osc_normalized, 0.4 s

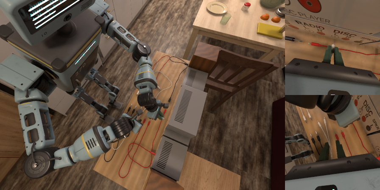R 515 -147 117, 9 48 -87, 98 -19 0, 22. L 631 -52 48, 51 1 -86, 1 -100 0, 10. Base. Camera 641 -306 844, -21 39 -90, 90 43 -2

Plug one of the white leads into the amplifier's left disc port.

[0.000, 0.000, 0.000, 0.000, 0.000, 0.000, 0.60, 0.019, -0.003, -0.009, 0.000, 0.000, 0.000, 1.00, 0.000, 0.000, 0.000]
